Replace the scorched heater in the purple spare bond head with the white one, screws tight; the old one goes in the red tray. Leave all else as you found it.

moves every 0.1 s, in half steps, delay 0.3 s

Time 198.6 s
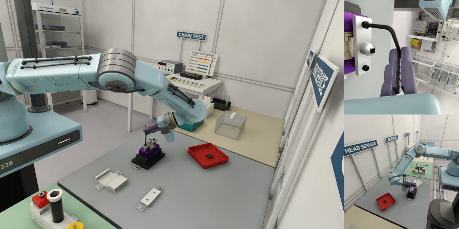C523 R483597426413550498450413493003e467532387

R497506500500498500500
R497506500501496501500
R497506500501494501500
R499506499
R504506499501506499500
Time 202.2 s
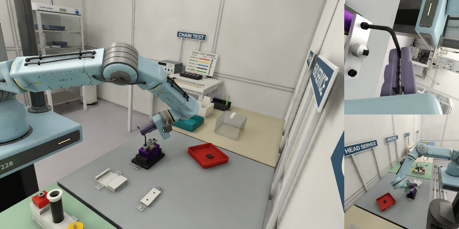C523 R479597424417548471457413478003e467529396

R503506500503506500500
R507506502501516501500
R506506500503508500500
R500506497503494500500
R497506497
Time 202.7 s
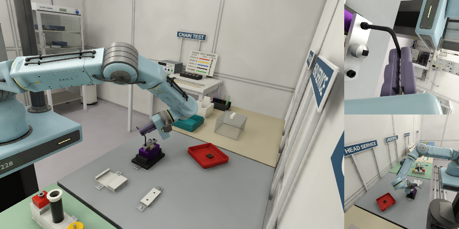C523 R479597424417548471457412478003e467529396

hold
R500506497503498500500
hold
R501504499
R501502499
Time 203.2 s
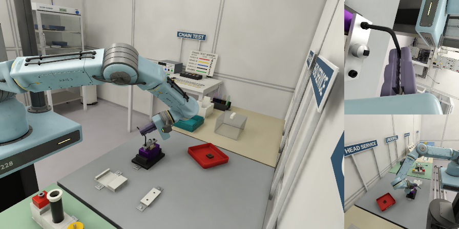C523 R479597424417548472457412479003e467529396

R501498499
R501494499
R501492499501502499500
R506490503500516500500
R511492506500534500500
R515494505500548500500e504522445
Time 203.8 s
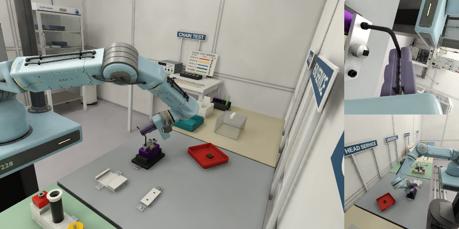C523 R479597424417548472457412477003e467528396

R517496506500552500500
R517498504500550500500
R514500503500542500500
R508500500500526500500
hold
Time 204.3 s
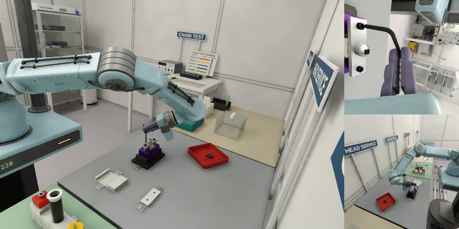C523 R482595425412548499452413492003e467531386

hold
hold
R501506501503502500500
R503510500506506500500
R503508500504506499500
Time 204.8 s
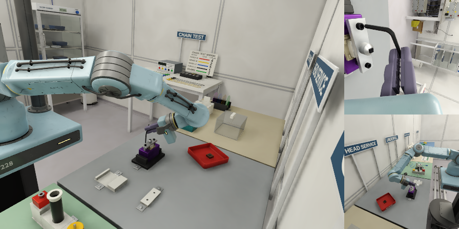C523 R484595426414548517451413502003e466532379

R501506499501506499500
R500504500
R499504501
R498504504
hold
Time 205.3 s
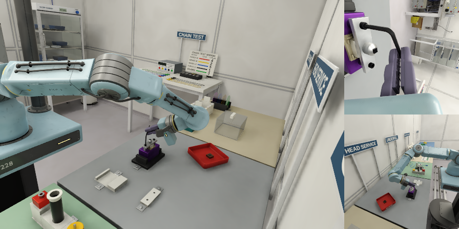C523 R485596426415548522451413502003e466534377

R499506501500498500500
R496506501501496499500
R496506501503494500500
R499506499
R504506499501508499500
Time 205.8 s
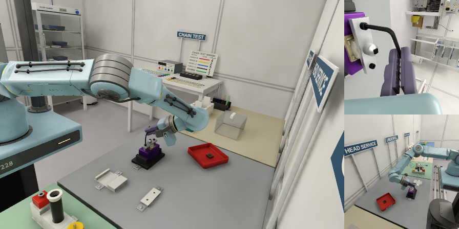C523 R485597426415548521451413503003e466534378

R507506499501518499500
R504506499501508499500
R499506499501494499500
R497506500501490499500
hold
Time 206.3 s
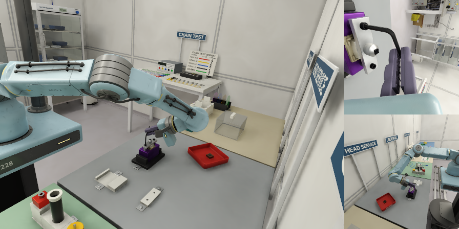C523 R485597426416548525452413504003e466535376

hold
R499502499
R499498499
R500494500
R499492499500496500500
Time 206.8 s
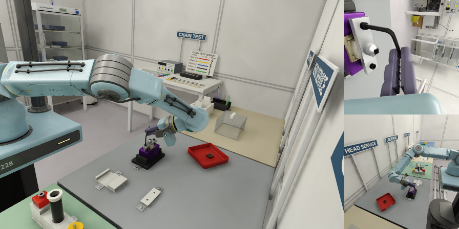C523 R485597426415548522452413503003e466534378

R493490498500478500500
R483492496500454500500
R478494496500436500500
R476496492500430500500
R479498489500434500500
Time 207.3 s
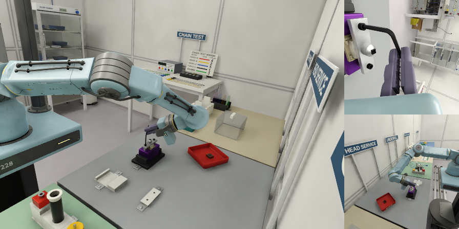C523 R484596426414548517451413499003e466533379

R484500488500444500500e496476549
R492500491500466500500
R497500497
R500500500500498500500
hold
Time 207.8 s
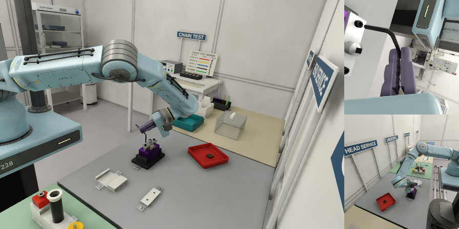C523 R479595424417548471458413474003e467526396

hold
R501504499500502500500
R503508497501504501500
R503510497501504501500
R501508499501504501500
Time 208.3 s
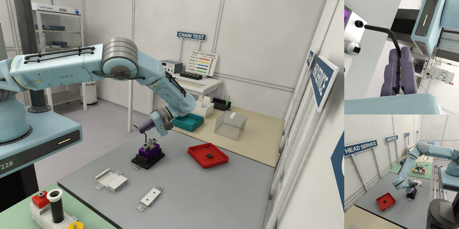C523 R478595423421548462461413470003e466526398

R499504501
R499504501500502500500
R497504500
R497504500
R496504498500498500500
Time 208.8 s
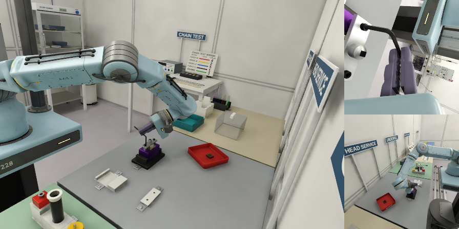C523 R478597423419548465461413470003e467527397

R496504498500496500500
R499502499500494500500
hold
R503502503500508500500
R507502505500518500500
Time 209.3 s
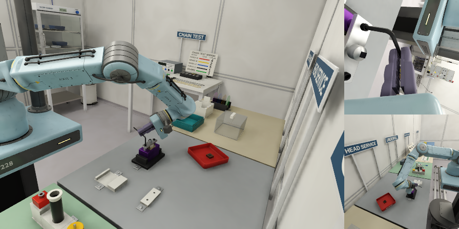C523 R478598423420548464461413470003e467528397

R504502502501508501500
R497502497501494501500
R497502497500492500500
hold
hold
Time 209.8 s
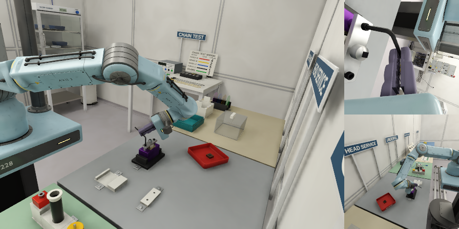C523 R478598423418548469460413472003e467529396

R504502502500510500500
R510500505499524501500
R517498506500534503500e506526471
R521500508500538500500
R522500507499544499500
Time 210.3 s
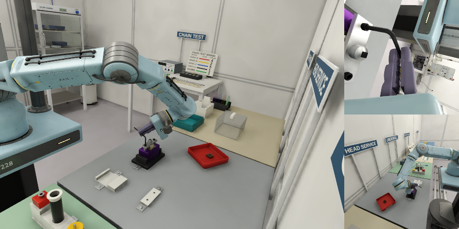C523 R478598423418547467460412472003e467528397

R525500507497550497500
R527500503497552497500
R527500500497552497500
R527500497496552498500
R527500494496552498500
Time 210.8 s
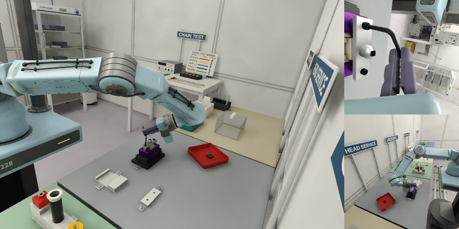C523 R482597426411546500454412489003e468535386

R526500493496552498500
R526500490497552500500
R525500486496552501500e472490431
R523500484494554500500e469488428
R521500481496554501500
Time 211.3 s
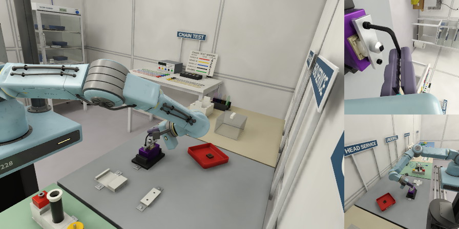C523 R487597426420546537454412511003e465536369

R519500480496552501500
R517500477496552501500
R515500475496552501500
R513500472497552503500
R510500472496552504500
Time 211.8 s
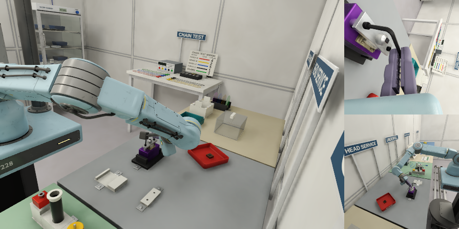C523 R493597424450546573468412534003e457534351

R507500469496554504500
R504500469496552504500
R499500469498552504500
R497500470498552504500
R494500470500554506500
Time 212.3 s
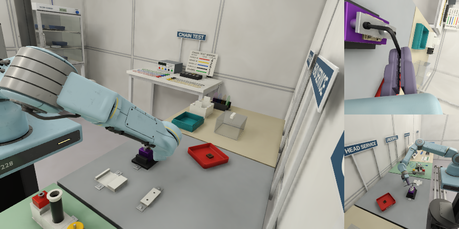C523 R496597419489547588489412546003e445528336

R490500471500552506500
R487500471500548506500
R484500474500544506500
R484500479501540504500
R484500482501536504500
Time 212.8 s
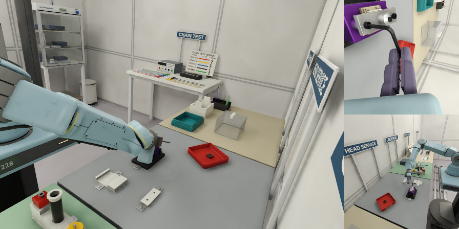C523 R496597414531547583513412545003e432530322

R484500485501530504500
R485500487500522503500
R486500491500512503500
hold
hold
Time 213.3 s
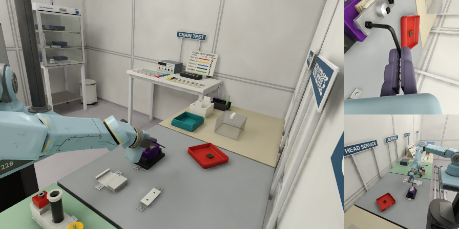C523 R495597410556547568529412537003e423543312

R489500494500506503500
R488500492500514503500
R485500492501520501500
R483500491501522501500
R485500492503518503500
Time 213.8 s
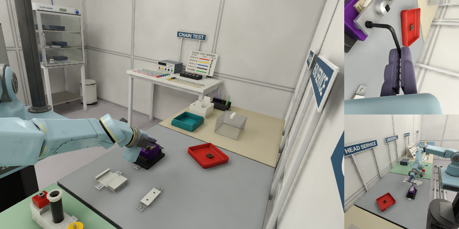C523 R494597409562547563532412535003e422546311

R486500494501514504500
R487500495500508503500
hold
R489500497
hold
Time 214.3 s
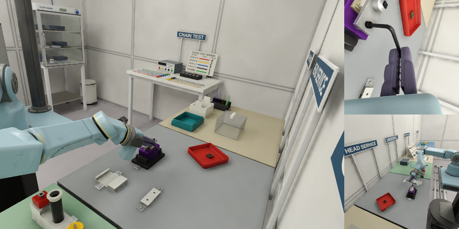C523 R493597408572547551538412528003e421553310

R490500498
R497500503501490501500
R505500506500480500500
R507500507500478500500
R507498507500484500500
R504498504500488500500
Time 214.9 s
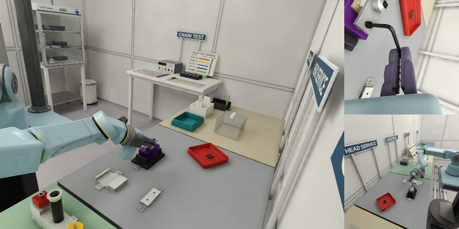C523 R493597408572547551538412528003e421553310

R503496503500492500500
R501494501500496500500
R501492501
R501490501
R500490500
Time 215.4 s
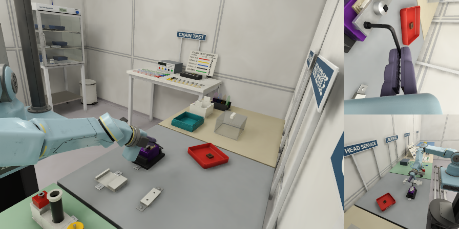C523 R494596409563547561533412534003e422546311

R500492500
R499494499500500503500
R492496491499504514500
R482502486500510530500
R474510480502518547500
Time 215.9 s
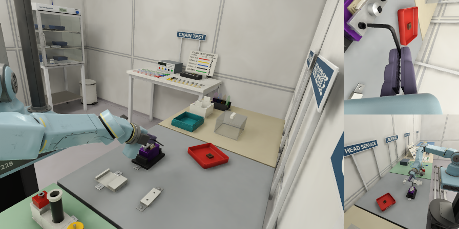C523 R494594409563547561533412534003e422543312

R467516476506528557500e507390540
R464518473510540561500e505400541
R462518473514548563500e504414543
R464520473517554563500
R463520474520560560500
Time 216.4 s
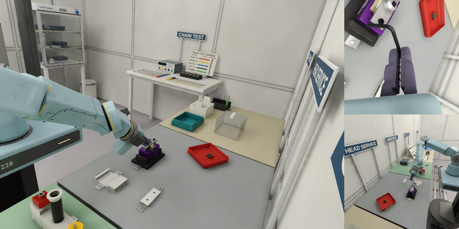C523 R488596405551567553568430522003e423522318

R464522473523566558500
R463524474526570555500e497480511
R464526473526576555500e493494498
R466526474527578554500
R464528476529582552500
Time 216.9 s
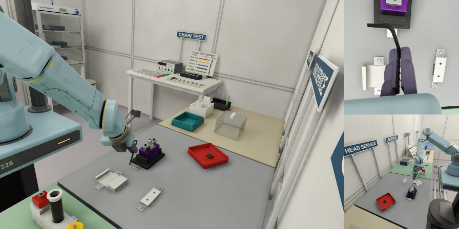C523 R478602397534583544592480466003e424504328

R464530476529584552500
R466532477526582549500e493510490
R468530477525580545500e492514485
R471528480522574539500e480536464
R475526482518568535500e468554448
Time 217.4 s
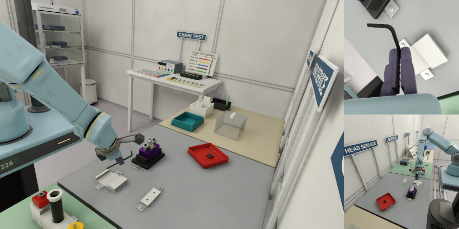C523 R468610390525586544539533414003e422504326

R478524482516562532500e469552455
R482522486513548526500e477540466
R489522491509534516500e486536475
R496522496504518507500e494534481
R497520500e501530489
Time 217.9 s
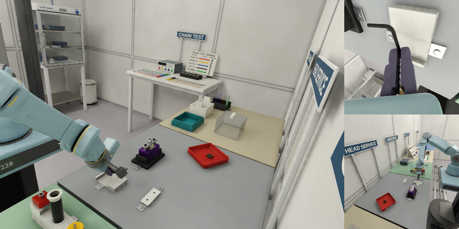C523 R461617385523587544468550419003e416513317

R500516500e502522493
R500512500e502514496
R500504500500500500500e501506499
Re499504499
hold
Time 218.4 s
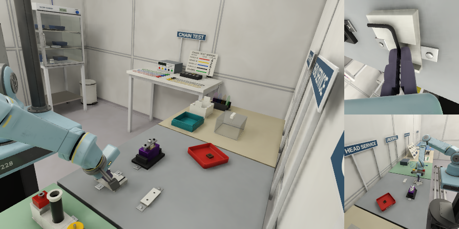C523 R460622385524586544457550425003e414522312

hold
R500502500500500500510
R500502500500500500508
hold
hold
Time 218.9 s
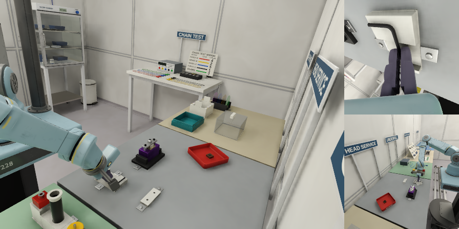C523 R460622385524586544456550425003e414522312

R500498500
R499492496
R496484490
R492472485e488454514
R491462484e484442518
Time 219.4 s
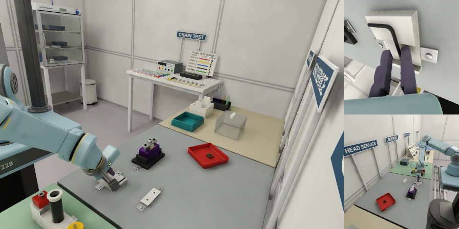C523 R460622385524586545456550425014e414523312

R492450483494500497500
R495440486493500495540e468430521
R495436488496500496540e454448506
R496438490501500499540e438480483
R495440491504500502540e435500473
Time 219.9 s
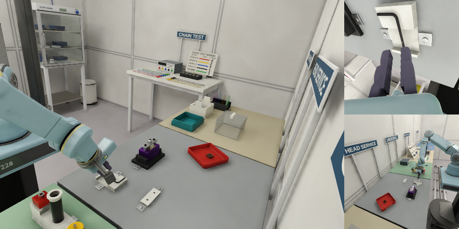C523 R458612380525587542457549424014e411509316

R495448494504500504500e444504478
R496460496504500504500
R497478497504500504500
R499492499
hold
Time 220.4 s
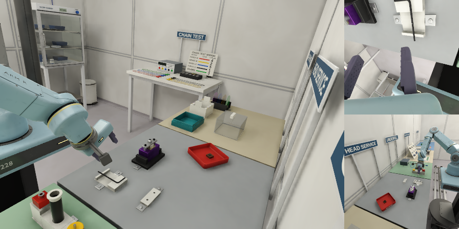C523 R457596378525587543457550425061e396503313

hold
hold
hold
hold
hold
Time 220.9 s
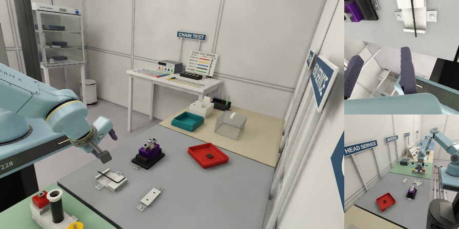C523 R457594378523586545456550426061e393504312

hold
hold
hold
hold
hold
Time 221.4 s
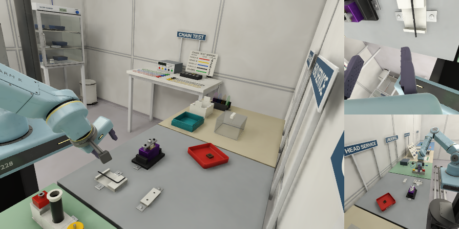C523 R457594378523586545456550426061e393504312

done
